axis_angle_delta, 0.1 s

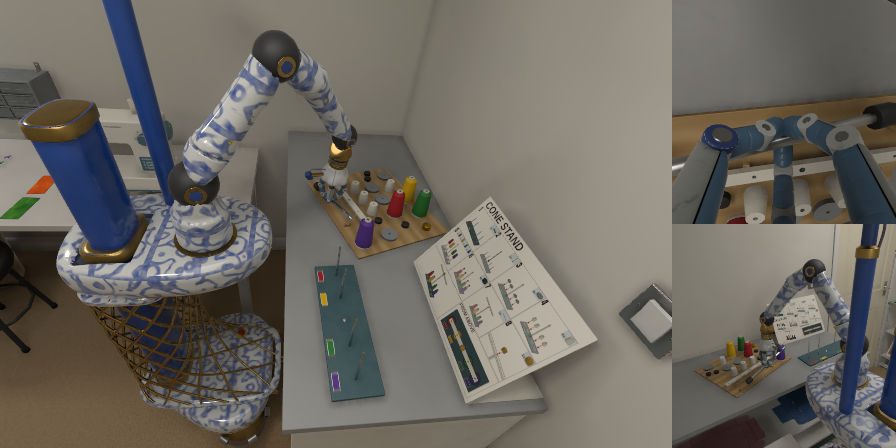R 412 230 927, -10 12 -99, 22 97 10, 5, tips 0 -6 145, 6 3 145, -16 8 146. Base. Camera 286 -667 1603, 13 74 -66, 99 -10 9

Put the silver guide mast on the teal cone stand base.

position: -1.0 -5.0 1.9; rotation: -0.95 -0.29 -0.12 4.3; gripper: 0.6; thumb: 0.0 1.5 -0.9; index: -2.1 -1.1 -1.6; middle: 2.3 -1.2 -1.4
base: 0.0 0.0 0.0
